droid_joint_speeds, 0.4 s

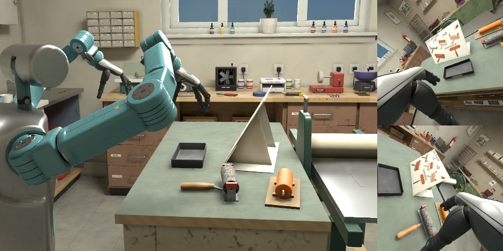R joints 129 31 -77 92 -99 97 -120, 561 -129 273, 0 0 -100, 100 0 0, 96, tips 15 -12 123, 21 106 124, 4 106 125. L joints 142 61 -84 114 95 -97 53, 462 273 276, 0 0 -100, -100 0 0, 96, tips 15 12 123, 21 -106 124, 4 -106 125. Torso joints 202. Base. Camera -15 -1218 511, 46 86 -23, 88 -47 -1

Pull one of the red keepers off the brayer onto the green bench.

[0.00, 0.00, 0.00, 0.00, 0.00, 0.00, 0.00, 0.00, 0.000, 0.000, 0.000, 0.000, 0.000, 0.000, 0.000, 0.000, 0.000, 0.00, 0.00, 0.00, 0.00, 0.00, 0.00, 0.00, 0.00, 0.000, 0.000, 0.000, 0.000, 0.000, 0.000, 0.000, 0.000, 0.000, 0.000, 0.161, 0.244, -0.599]
